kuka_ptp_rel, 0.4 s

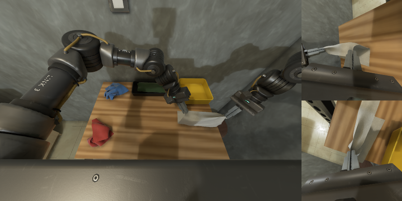R joints 118 71 -126 120 -69 27 19, 356 -387 140, -20 37 -90, 87 49 1, 2. L joints 93 -2 -103 92 -39 24 -12, 376 -172 152, -41 -53 -74, 27 70 -66, 2. Torso joints 718. Base. Head 0 55. Camera 122 -1 603, 57 0 -82, 0 -100 0

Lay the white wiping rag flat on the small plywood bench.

R: PTP_REL {A1 -6.76, A2 0.62, A3 2.00, A4 -2.17, A5 2.57, A6 -3.42, A7 -0.30}
R: GRIP(2.8)
L: PTP_REL {A1 -2.43, A2 -2.28, A3 -3.41, A4 -6.53, A5 0.86, A6 3.04, A7 -5.87}
L: GRIP(3.5)
